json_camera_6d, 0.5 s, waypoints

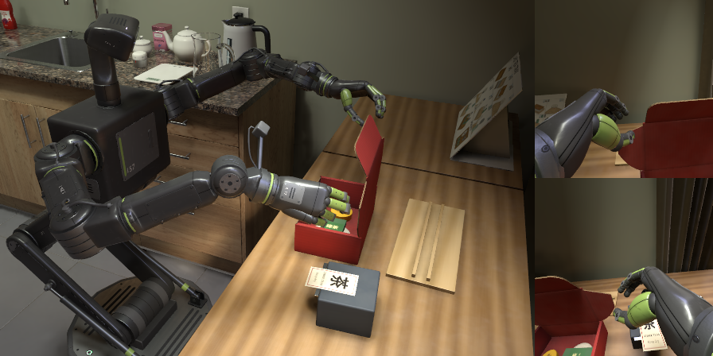R 129 51 953, 58 28 76, 76 12 -63, 30, tips 15 25 124, 24 70 125, 6 69 126, -10 40 66, -21 39 60. L 261 -156 1230, 36 89 -29, -83 45 34, 31, tips 15 -24 124, 21 -70 125, 4 -70 125, -12 -71 122, -27 -73 109. Base. Camera 755, 1 -86 -51
{"right": {"position": [0.129, 0.051, 0.953], "rotation": [0.272, -0.951, 0.143, 0.764, 0.123, -0.633], "gripper": 0.030, "thumb": [0.015, 0.025, 0.124], "index": [0.024, 0.070, 0.125], "middle": [0.006, 0.069, 0.126], "ring": [-0.010, 0.040, 0.066], "little": [-0.021, 0.039, 0.060]}, "left": {"position": [0.261, -0.156, 1.230], "rotation": [-0.426, -0.117, -0.897, -0.829, 0.447, 0.336], "gripper": 0.031, "thumb": [0.015, -0.024, 0.124], "index": [0.021, -0.070, 0.125], "middle": [0.004, -0.070, 0.125], "ring": [-0.012, -0.071, 0.122], "little": [-0.027, -0.073, 0.109]}, "base": [0.000, 0.000, 0.000]}

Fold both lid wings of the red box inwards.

{"right": {"position": [0.129, 0.051, 0.953], "rotation": [0.272, -0.952, 0.143, 0.764, 0.124, -0.633], "gripper": 0.030, "thumb": [0.015, 0.024, 0.124], "index": [0.024, 0.070, 0.125], "middle": [0.006, 0.070, 0.125], "ring": [-0.010, 0.040, 0.067], "little": [-0.021, 0.039, 0.060]}, "left": {"position": [0.298, -0.150, 1.252], "rotation": [-0.354, -0.271, -0.895, -0.921, 0.266, 0.284], "gripper": 0.030, "thumb": [0.015, -0.024, 0.124], "index": [0.021, -0.070, 0.125], "middle": [0.004, -0.070, 0.125], "ring": [-0.012, -0.071, 0.122], "little": [-0.027, -0.072, 0.109]}, "base": [0.000, 0.000, 0.000]}
